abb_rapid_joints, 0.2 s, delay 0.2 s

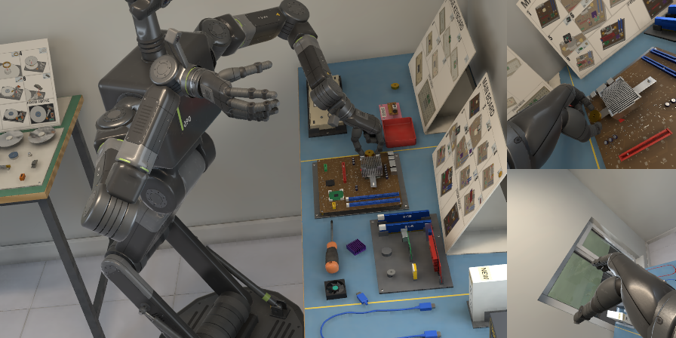R joints 93 62 -43 129 -140 90 -33, 455 -266 652, 87 49 1, 49 -87 -5, 96, tips 15 -12 123, 21 106 124, 4 106 125, -13 107 122, -28 104 102. L joints 48 70 -80 119 23 -63 88, 403 333 47, 0 -2 -100, -94 -34 0, 16, tips 17 -25 124, 15 -68 125, 7 -44 68, -9 -40 60, -21 -40 54. Torso joints 353. Base. Camera 1125 -1438 1435, -43 68 -59, 89 43 -16
T_ROB_R: MoveAbsJ [93.4,61.6,-43.0,129.2,-140.2,89.6,-32.6], vmax, fine, tool0;
T_ROB_R: g_MoveTo 96.0;
T_ROB_R: Set_thumb [14.9,-12.0,123.1];
T_ROB_R: Set_index [21.1,105.7,124.2];
T_ROB_R: Set_middle [3.9,106.3,125.3];
T_ROB_R: Set_ring [-12.5,106.7,121.6];
T_ROB_R: Set_little [-28.2,104.4,102.2];
T_ROB_L: MoveAbsJ [48.2,70.2,-80.1,118.5,23.0,-63.3,88.1], vmax, fine, tool0;
T_ROB_L: g_MoveTo 15.9;
T_ROB_L: Set_thumb [16.6,-25.1,124.1];
T_ROB_L: Set_index [15.2,-68.5,125.1];
T_ROB_L: Set_middle [6.7,-43.5,68.1];
T_ROB_L: Set_ring [-9.3,-39.6,59.7];
T_ROB_L: Set_little [-21.1,-39.6,54.4];
Set_torso [353.3];
Set_base [0.0,0.0,0.0];

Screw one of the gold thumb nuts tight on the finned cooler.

T_ROB_R: MoveAbsJ [93.4,61.6,-43.0,129.3,-140.3,89.5,-32.5], vmax, fine, tool0;
T_ROB_L: MoveAbsJ [47.7,53.8,-73.0,110.8,30.5,-102.6,124.1], vmax, fine, tool0;
T_ROB_L: g_MoveTo 17.4;
T_ROB_L: Set_thumb [15.4,-23.9,124.0];
T_ROB_L: Set_index [15.3,-68.1,125.4];
T_ROB_L: Set_middle [6.2,-43.5,73.8];
T_ROB_L: Set_ring [-9.8,-40.5,65.3];
T_ROB_L: Set_little [-20.9,-39.0,58.5];
